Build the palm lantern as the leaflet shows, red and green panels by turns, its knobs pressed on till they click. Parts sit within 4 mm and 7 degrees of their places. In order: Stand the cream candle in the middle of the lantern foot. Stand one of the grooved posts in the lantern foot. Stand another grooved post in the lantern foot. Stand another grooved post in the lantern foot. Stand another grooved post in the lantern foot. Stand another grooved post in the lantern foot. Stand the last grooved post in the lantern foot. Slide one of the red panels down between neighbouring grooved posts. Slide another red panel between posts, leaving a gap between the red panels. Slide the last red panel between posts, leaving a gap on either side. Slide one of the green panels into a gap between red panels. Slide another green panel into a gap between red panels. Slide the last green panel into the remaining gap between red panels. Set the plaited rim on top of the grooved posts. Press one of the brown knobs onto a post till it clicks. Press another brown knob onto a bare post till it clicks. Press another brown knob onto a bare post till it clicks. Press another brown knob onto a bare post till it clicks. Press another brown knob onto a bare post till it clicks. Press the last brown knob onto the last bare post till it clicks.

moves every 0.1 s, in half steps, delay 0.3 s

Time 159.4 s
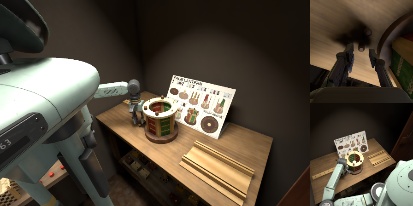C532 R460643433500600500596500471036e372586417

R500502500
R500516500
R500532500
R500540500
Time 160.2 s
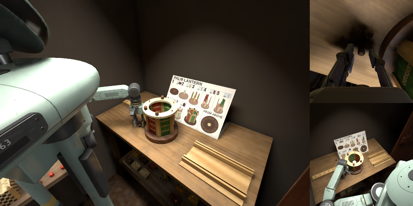C532 R460650433499600500596500471036e372590417

hold
R500500500500500500464
hold
hold
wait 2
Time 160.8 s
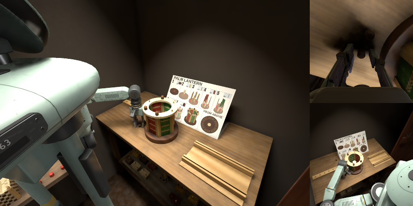C532 R460652433500600500596500471036e372590417

hold
hold
hold
hold
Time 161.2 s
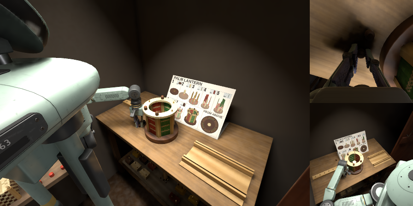C532 R460652433500600500596500471017e372590417

hold
R500468500
R500436500
R500406500
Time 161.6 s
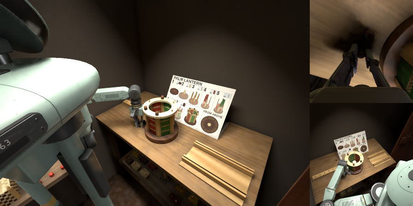C532 R460652433500600500596500471016e372590417

R500396500
R500388500
R500386500e504428492
R500386500e508412486
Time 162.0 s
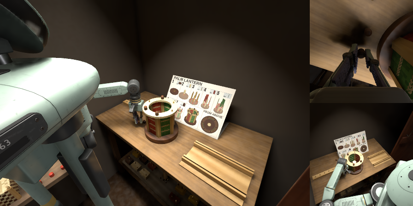C532 R460638433500600500596500471016e372581417

R502386500500502500500e512420486
R514392502500510500500
R532406502500520500500
R566432503500538500500
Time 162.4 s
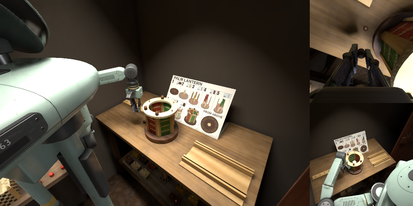C532 R460617433500600500596500471016e373570415

R592464503500554500500
R588496503500552502500
R564516501500538500500
R532518502500520498500
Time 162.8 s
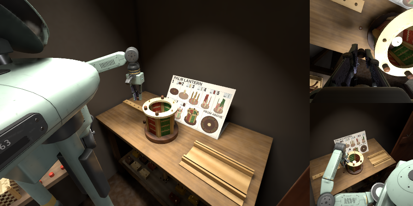C532 R467598433500600500591500458016e381560417

hold
hold
hold
R500508498
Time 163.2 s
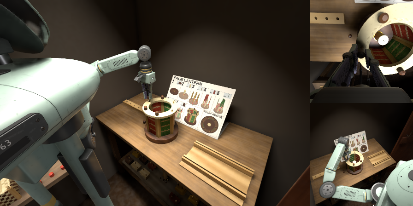C532 R481598433500600500575500434016e395561422

R500516496
R500522498
R500522498
R500524500
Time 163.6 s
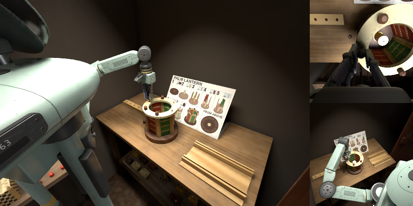C532 R481599433500600500575500434016e394562423

R500520500
R500520500
R500518500500500502500
hold
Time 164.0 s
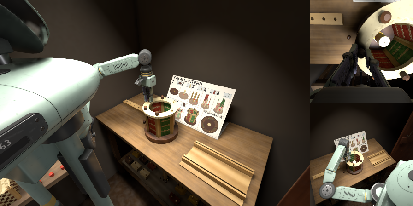C532 R481603433500600500575500434016e393564423

hold
R498506502
R498496502
R500494500
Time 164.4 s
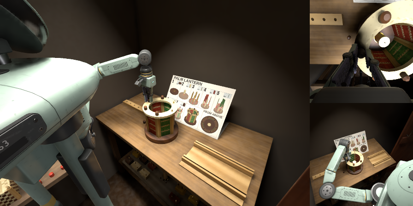C532 R481603433500600501575500434016e394564423

hold
R500496500
hold
hold
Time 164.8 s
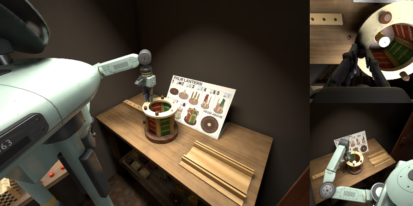C532 R481603433500600500575500434016e394564423

R498502500
R498504500
R500504500
R500502500
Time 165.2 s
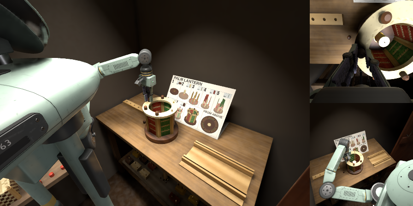C532 R481602433500600500575500434016e394564423

hold
hold
hold
R500500500500500500513
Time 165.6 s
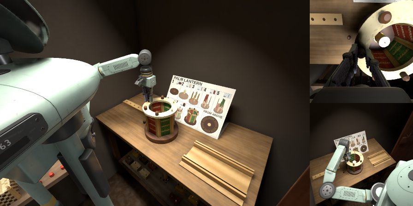C532 R481603433500600500575500434016e394564423

hold
hold
hold
hold
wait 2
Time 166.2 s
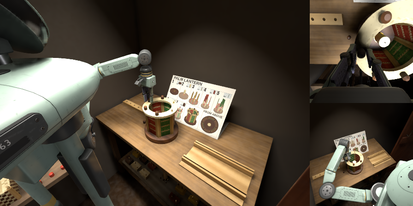C532 R481603433500600500575500434028e394564423

hold
R500474500500500500506
R496450502500502500500
R482458510506512492500
R464486521510524484500
R450498529514532480500
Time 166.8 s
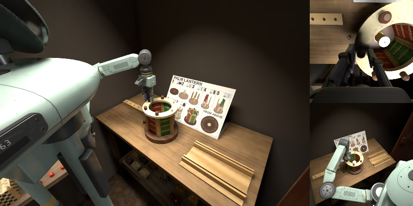C532 R481602433500600500575500434030e394563423

R450500529516534480500
R456524525514530484500
R464556521512526488500
R476584514508516492500
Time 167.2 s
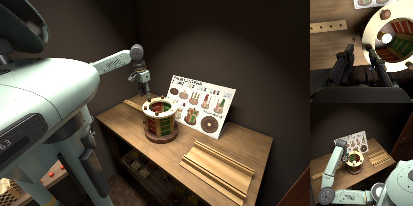C532 R475596437510599506565498424036e385566420

R486600508506510494500
R494602504
R496604502
R498604500
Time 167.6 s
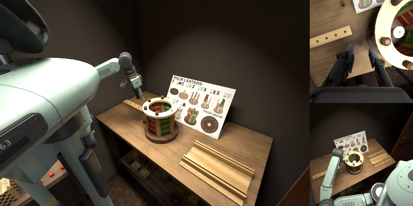C532 R467609441522597512549500413036e370583416

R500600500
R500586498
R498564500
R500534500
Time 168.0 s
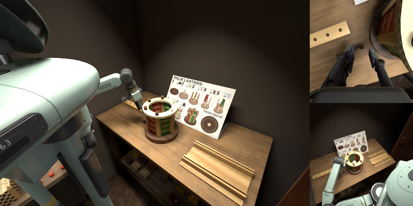C532 R466630442522597512548500412036e367595414

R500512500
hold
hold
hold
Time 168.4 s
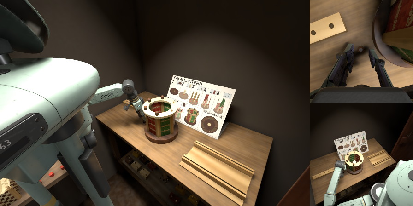C532 R466642442522597512548500412036e366599412

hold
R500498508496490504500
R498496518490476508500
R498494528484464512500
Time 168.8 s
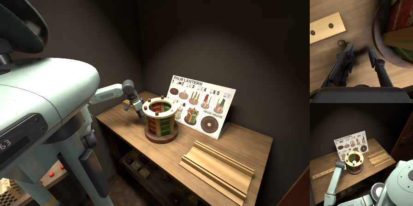C532 R466642441522597512548500412036e366599412

R497494534482458516500
R499494536484454518500
R499498534486454518500
R498508528490462516500
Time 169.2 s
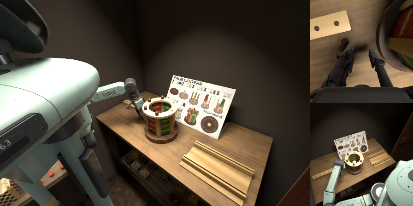C532 R466641445516598509560497420036e370596416

R498518518494474510500
R498516508498488506500
hold
R500500502500500500500
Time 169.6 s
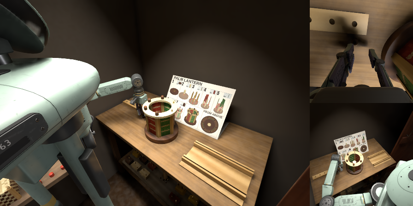C532 R465642452501600501583500444036e380591422

hold
hold
R498510516
R496520532
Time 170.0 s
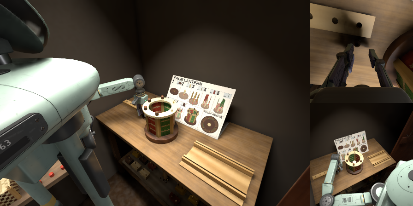C532 R465643453500600500585500447036e381591422

R496538528
R498548510
R500534500
R500512500
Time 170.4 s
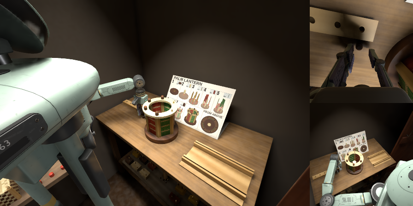C532 R465645456500600500585500447036e381592422

hold
hold
R500500498500500500464
hold
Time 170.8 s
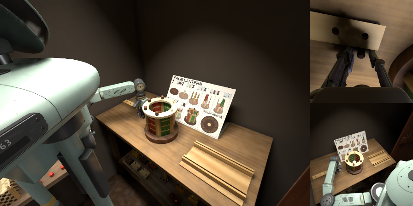C532 R465651457500600500585500447036e382595422

R500500500
hold
hold
hold
hold
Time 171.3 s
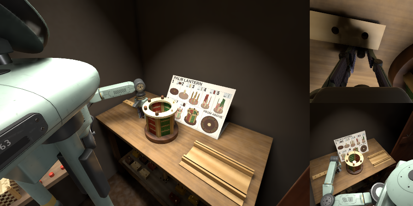C532 R465652457500600500585500447024e382595422

hold
hold
hold
R506470496500496500500
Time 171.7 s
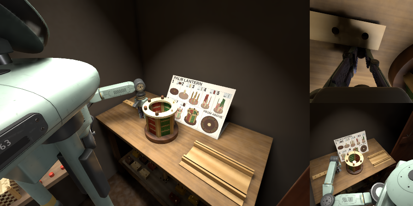C532 R465652457500600500585500447017e382595422

R514440492500492500500e510474506
R526414486500488500500e522462512
R534404479500484500500e528448512
R540396477500482500500e534414509
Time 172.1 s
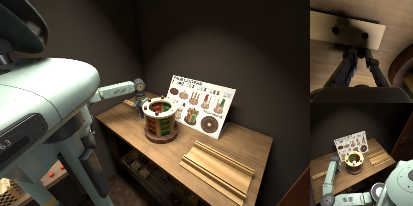C532 R465650457500600500585500448016e382594422

R538396477500482500500e534414505
R540392477500482500500e536406499
R540396475498482500500e536410493
R544400473498478500500e540418491
